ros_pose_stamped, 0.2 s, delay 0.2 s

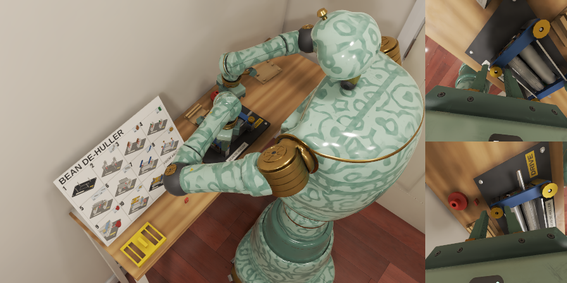R 438 -72 90, 0 0 -100, -98 21 0, 34. L 336 77 89, -1 0 -100, 50 -87 -1, 34. Base. Camera -138 708 1286, 36 -42 -83, -76 -65 0
right_pose: {position: {x: 0.4383, y: -0.0722, z: 0.0897}, orientation: {x: 0.630, y: -0.776, z: 0.002, w: 0.000}}
right_gripper: {position: 0.0342}
left_pose: {position: {x: 0.3357, y: 0.0771, z: 0.0892}, orientation: {x: -0.966, y: -0.258, z: 0.004, w: 0.002}}
left_gripper: {position: 0.0336}
base: {forward: 0.0000, left: 0.0000, turn_left: 0.000}

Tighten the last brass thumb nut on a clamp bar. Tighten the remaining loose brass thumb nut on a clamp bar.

right_pose: {position: {x: 0.4381, y: -0.0709, z: 0.0891}, orientation: {x: 0.538, y: -0.843, z: 0.002, w: 0.001}}
right_gripper: {position: 0.0192}
left_pose: {position: {x: 0.3354, y: 0.0768, z: 0.0898}, orientation: {x: -0.989, y: -0.151, z: 0.004, w: 0.002}}
left_gripper: {position: 0.0196}
